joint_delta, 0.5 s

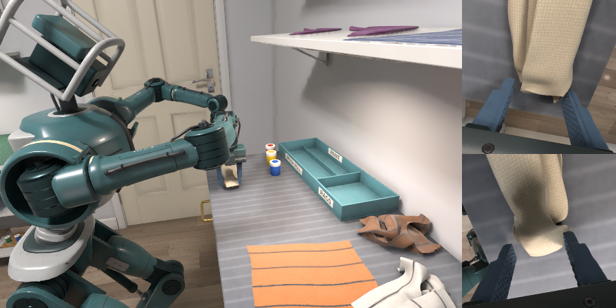R joints 97 -3 -99 78 99 -82 -10, 425 104 31, 0 2 -100, 100 0 0, 53. L joints 112 67 -117 109 96 -81 -50, 423 332 34, 0 -1 -100, -100 -1 0, 53. Torso joints 267. Base. Camera 345 -774 498, 9 92 -39, 99 -13 -7

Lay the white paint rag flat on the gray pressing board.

R550528532521540460494507 L545513532486535429476507 T501 B500500500
